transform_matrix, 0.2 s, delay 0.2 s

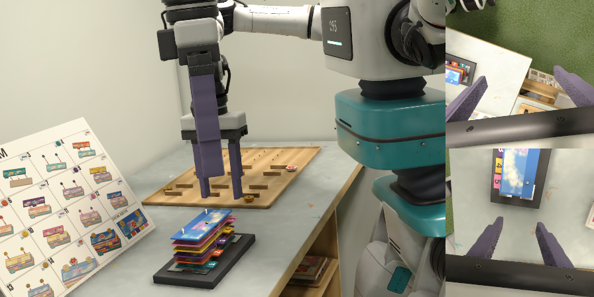R 399 -36 96, 0 0 -100, 88 -48 0, 63. L 426 397 290, 0 0 -100, 0 100 0, 128. Base. Camera 447 1102 462, -5 -97 -23, -99 8 -11
right matrix: 0.478 0.879 0.002 0.399 0.878 -0.478 0.005 -0.036 0.005 0.000 -1.000 0.096; gripper: 0.063
left matrix: -1.000 -0.001 0.000 0.426 -0.001 1.000 -0.001 0.397 0.000 -0.001 -1.000 0.290; gripper: 0.128
base: 0.000 0.000 0.000

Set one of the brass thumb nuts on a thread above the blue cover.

right matrix: 0.478 0.878 -0.003 0.365 0.878 -0.478 0.000 -0.123 -0.002 -0.003 -1.000 0.075
left matrix: -1.000 -0.001 0.000 0.426 -0.001 1.000 0.000 0.397 0.000 0.000 -1.000 0.290
